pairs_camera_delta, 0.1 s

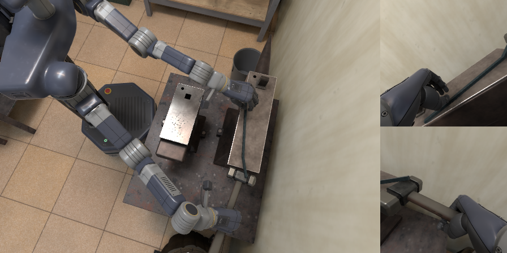R 153 298 799, 27 9 96, 92 27 -29, 0, tips 11 45 117, 22 25 112, 6 41 76, -10 39 70, -23 38 64. L 221 -74 851, 44 41 79, -85 -9 52, 5, tips 15 -37 124, 21 -56 125, 4 -57 125, -13 -57 122, -27 -59 110. Camera 1646, 0 -32 -95

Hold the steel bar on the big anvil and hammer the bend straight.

R: position x=-4 y=-4 z=-7 rotation rx=+2.0 ry=+0.3 rz=-0.2 thumb thumb_x=+2 thumb_y=+9 thumb_z=-3 index index_x=+3 index_y=-11 index_z=-9 middle middle_x=+1 middle_y=+0 middle_z=-4 ring ring_x=+1 ring_y=+0 ring_z=-5 little little_x=+2 little_y=+2 little_z=-5 | L: position x=-1 y=-1 z=+0 rotation rx=-0.1 ry=+0.1 rz=+0.0 grip=-1 thumb thumb_x=+0 thumb_y=+0 thumb_z=+0 index index_x=+0 index_y=+0 index_z=+0 middle middle_x=+0 middle_y=+0 middle_z=+0 ring ring_x=+1 ring_y=+0 ring_z=-1 little little_x=+0 little_y=+0 little_z=+0
